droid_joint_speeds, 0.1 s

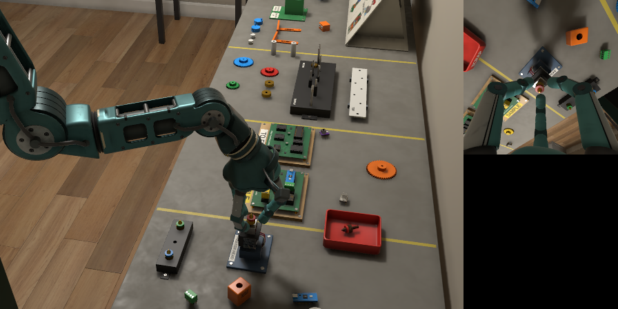R joints -27 8 85 -9 -54 -166, 459 175 95, 0 0 -100, -96 -27 0, 28, tips 0 -23 152, 19 11 152, -20 11 152. Torso joints 844. Base. Camera 616 -597 839, -19 77 -61, 97 24 0

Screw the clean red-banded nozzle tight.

[0.00, 0.01, -0.02, 0.00, 0.01, 0.00, 0.82, 0.000, 0.018, 0.008, -0.019, -0.017, 0.005, 0.023, -0.017, 0.007, 0.000, 0.000, 0.000, 0.00]
